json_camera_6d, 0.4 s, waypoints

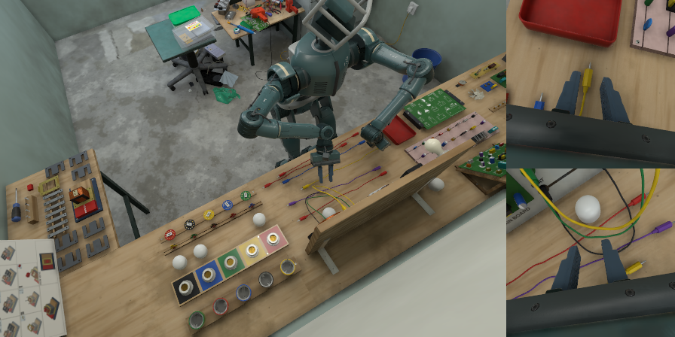R 309 46 1116, 14 92 36, -99 14 1, 30. L 618 -127 1252, 63 8 78, 46 76 -45, 28. Base. Camera 1145, -8 -48 -88
{"right": {"position": [0.309, 0.046, 1.116], "rotation": [0.040, 0.355, -0.934, -0.990, 0.143, 0.012], "gripper": 0.030}, "left": {"position": [0.618, -0.127, 1.252], "rotation": [0.631, -0.640, -0.440, 0.459, 0.764, -0.453], "gripper": 0.028}, "base": [0.000, 0.000, 0.000]}

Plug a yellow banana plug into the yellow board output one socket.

{"right": {"position": [0.309, 0.046, 1.115], "rotation": [0.040, 0.354, -0.934, -0.990, 0.143, 0.012], "gripper": 0.030}, "left": {"position": [0.635, -0.111, 1.296], "rotation": [0.632, -0.639, -0.439, 0.458, 0.765, -0.453], "gripper": 0.028}, "base": [0.000, 0.000, 0.000]}
